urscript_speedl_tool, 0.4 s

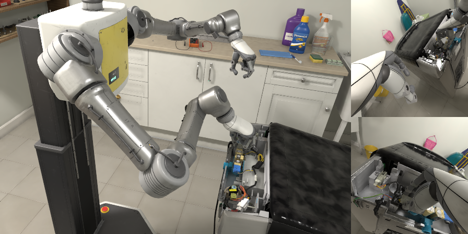R 276 643 895, 10 98 19, 94 -3 -34, 15, tips 15 31 136, 27 61 137, 8 63 138, -11 47 60. L 298 483 1172, 0 100 0, -72 0 70, 16, tips 16 -28 122, 17 -73 124, 7 -47 80, -11 -44 71. Base. Camera 700, 3 51 86, 100 -5 0

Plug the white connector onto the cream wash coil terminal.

speedl(in_tool([0.022, -0.003, 0.004, 0.01, 0.01, -0.02]), a=5) # right
rq_move(254) # right
set_thumb([0.000, 0.000, 0.000]) # right
set_index([0.000, 0.000, 0.000]) # right
set_middle([0.000, 0.000, 0.000]) # right
set_ring([0.000, 0.000, 0.000]) # right
speedl(in_tool([0.002, -0.001, -0.001, 0.00, 0.00, 0.00]), a=5) # left
rq_move(215) # left
set_thumb([0.000, 0.000, 0.000]) # left
set_index([0.000, 0.000, 0.000]) # left
set_middle([0.000, 0.000, 0.000]) # left
set_ring([0.000, 0.000, 0.000]) # left
set_base([0.000, 0.000, -0.002])
